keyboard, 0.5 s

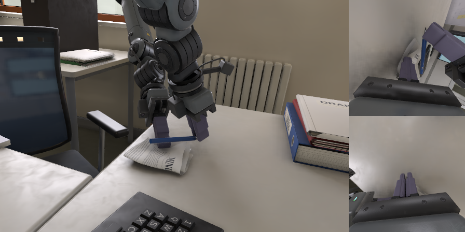R 77 245 540, 32 90 28, 52 9 -85, 6. L -4 274 539, 24 54 -81, 16 -84 -52, 0. Base. Camera 291, 3 36 93, 100 -7 0

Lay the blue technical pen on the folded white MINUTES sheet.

R> a9 r2 s9 i1 x2
